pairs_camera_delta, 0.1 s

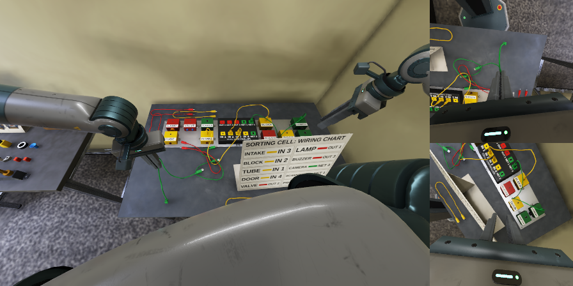R 420 -80 551, -20 38 90, 61 -67 42, 28. L -214 80 530, 0 52 85, -97 21 -13, 2. Base. Head -19 58. Camera 1524, 0 -52 -85

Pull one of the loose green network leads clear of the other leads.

R: position x=+0 y=+0 z=+0 | L: position x=+42 y=-18 z=-25 rotation rx=-0.1 ry=+0.5 rz=+0.1 grip=-2 | base forward=+0 left=+0 turn_left=+0.0
